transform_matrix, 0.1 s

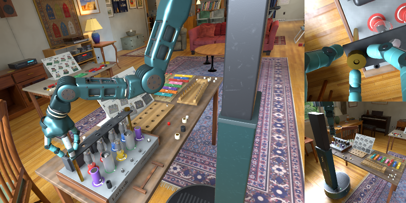R 384 372 209, 0 0 -100, -76 -65 0, 39, tips 0 -28 152, 24 14 153, -24 14 152. Base. Camera -170 627 627, 50 -74 -45, -86 -50 -12
matrix: 0.647 -0.762 -0.001 0.384 -0.762 -0.647 0.000 0.372 -0.001 0.001 -1.000 0.209; gripper: 0.039; thumb: 0.000 -0.028 0.152; index: 0.024 0.014 0.153; middle: -0.024 0.014 0.152
base: 0.000 0.000 0.000

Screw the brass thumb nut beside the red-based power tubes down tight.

matrix: 0.641 -0.768 -0.001 0.384 -0.768 -0.641 -0.001 0.371 0.000 0.001 -1.000 0.209; gripper: 0.036; thumb: 0.000 -0.025 0.152; index: 0.021 0.013 0.153; middle: -0.022 0.013 0.152
